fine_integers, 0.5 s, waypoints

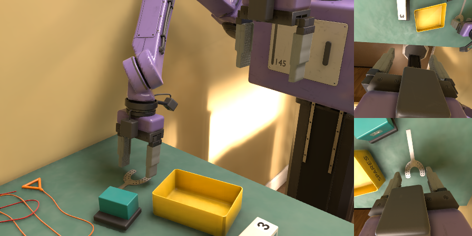R 564 -117 33, 16 4 -99, 24 -97 0, 68. L 459 126 294, 0 0 -100, 0 -100 0, 94. Camera 955 462 463, -60 -68 -41, -75 66 0
56436,-11658,3261,-30840,-3827,-2555,6795,45948,12623,29356,31414,3,12,9400

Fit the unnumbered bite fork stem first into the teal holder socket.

56659,-11871,1280,-30926,-3559,-2384,6795,45894,12624,29384,31413,4,9,9400
